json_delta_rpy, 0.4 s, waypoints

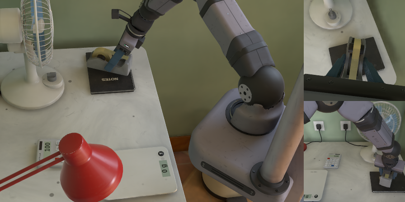R 618 -154 67, 40 16 -90, 36 -93 -1, 58. Camera -145 872 1186, 35 -61 -71, -82 -57 8

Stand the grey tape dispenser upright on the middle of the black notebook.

{"arm": {"position": {"x": 4.1, "y": -12.6, "z": -6.0}, "rotation": {"roll": -0.1, "pitch": -0.5, "yaw": -1.1}, "grip": 0.37}}
